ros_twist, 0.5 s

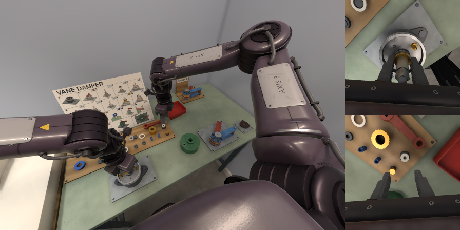R 525 -182 101, 0 0 -100, 72 -70 0, 45. L 350 58 88, 0 0 -100, -70 -71 0, 30. Base. Camera 129 -36 569, 62 -30 -73, -44 -90 0

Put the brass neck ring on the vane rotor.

right_twist: {linear: {x: 0.000, y: 0.000, z: 0.000}, angular: {x: 0.00, y: 0.00, z: 0.00}}
right_gripper: {position: 0.045}
left_twist: {linear: {x: 0.001, y: 0.000, z: -0.016}, angular: {x: 0.00, y: 0.01, z: 0.00}}
left_gripper: {position: 0.045}
cmd_vel: {linear: {x: 0.000, y: 0.000}, angular: {z: 0.000}}
